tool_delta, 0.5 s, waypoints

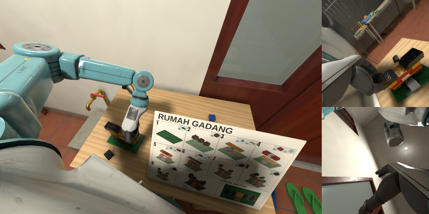R 356 157 70, 24 -38 89, -68 -72 -12, 96, tips 15 -12 123, 21 106 124, 4 106 125. L -109 470 240, 0 100 0, 36 0 93, 26, tips 15 -27 124, 21 -68 125, 4 -68 125. Base. Head 29 52. Camera 587, 0 78 62, 100 0 0

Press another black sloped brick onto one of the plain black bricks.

R500500500t500500500i500500500m500500500 L500500508500500500485t503473490i499519494m501509497 B500500500
